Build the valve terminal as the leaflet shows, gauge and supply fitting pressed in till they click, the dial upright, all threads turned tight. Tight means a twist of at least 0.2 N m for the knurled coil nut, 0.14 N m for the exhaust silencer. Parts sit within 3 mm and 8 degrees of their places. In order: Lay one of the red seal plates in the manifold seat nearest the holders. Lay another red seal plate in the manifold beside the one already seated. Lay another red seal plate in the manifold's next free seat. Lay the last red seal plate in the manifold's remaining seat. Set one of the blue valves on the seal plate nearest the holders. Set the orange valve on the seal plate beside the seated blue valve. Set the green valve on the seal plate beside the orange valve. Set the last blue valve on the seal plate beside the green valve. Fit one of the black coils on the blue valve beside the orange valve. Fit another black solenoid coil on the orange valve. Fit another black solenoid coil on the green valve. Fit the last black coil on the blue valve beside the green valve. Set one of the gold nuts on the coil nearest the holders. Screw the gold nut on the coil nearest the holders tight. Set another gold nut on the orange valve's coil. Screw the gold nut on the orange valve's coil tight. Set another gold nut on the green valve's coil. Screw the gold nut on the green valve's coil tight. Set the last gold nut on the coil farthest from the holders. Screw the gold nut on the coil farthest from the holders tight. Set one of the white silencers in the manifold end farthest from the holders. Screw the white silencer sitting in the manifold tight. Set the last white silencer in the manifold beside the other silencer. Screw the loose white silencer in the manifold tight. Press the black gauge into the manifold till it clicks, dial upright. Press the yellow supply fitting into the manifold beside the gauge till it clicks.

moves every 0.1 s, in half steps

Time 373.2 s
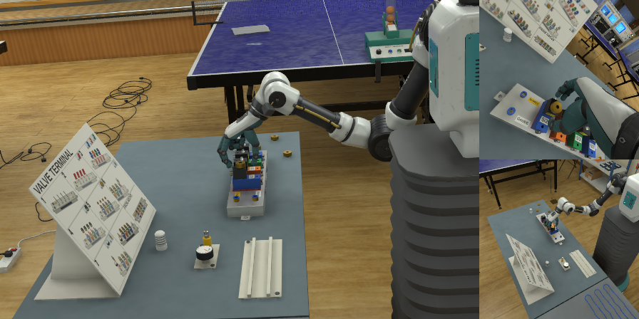C522 R487678682500600500400500505051t515514624i524579625m506580625r490540566l479539559e581663667

hold
hold
R500498500
hold
hold
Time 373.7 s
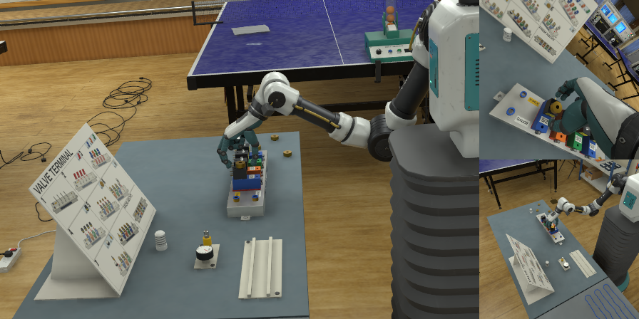C522 R487678682500600500400500505050t515514624i524579625m506580625r490540566l479539559e581663667

hold
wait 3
R501498498500458500500t500505500i500495500m500496500
R502498499502416499500
R503496503500398500500t500505500i500495500m500496500
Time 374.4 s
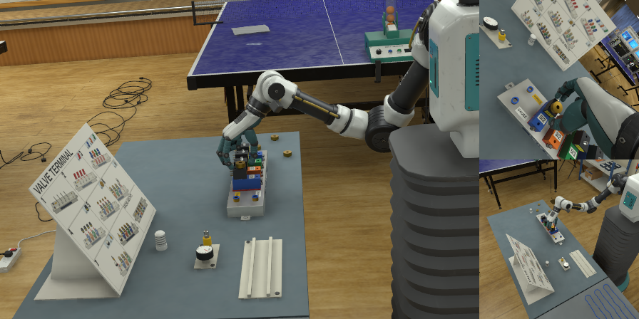C522 R487678682501600501406501466043t515518624i524575625m506576625r490540566l479539559e581660675

R502496501500396500500t500504500i500496500m500496500
R501496498500396500500t500504500m500496501
R501494496498402501500i500499500m500499500
R501492496498440501500t501510498i499496500m500496499r500500498l500500499
